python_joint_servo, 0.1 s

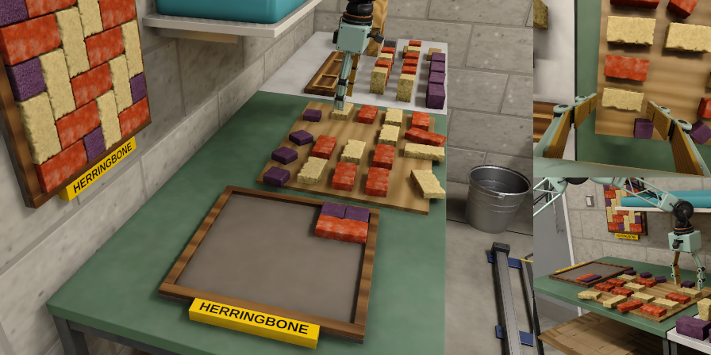R joints 36 52 69 3 55 -36, 832 -573 70, 7 0 -100, 3 100 0, 119. Torso joints 29. Base. Camera 621 846 622, 27 -81 -52, -95 -32 1
arm.servo_j([0.633, 0.916, 1.209, 0.048, 0.960, -0.632])
arm.gripper.move(0.119)
torso.move(0.029)
base.move(0.000, 0.000, 0.000)

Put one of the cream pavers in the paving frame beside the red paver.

arm.servo_j([0.633, 0.919, 1.211, 0.047, 0.955, -0.631])
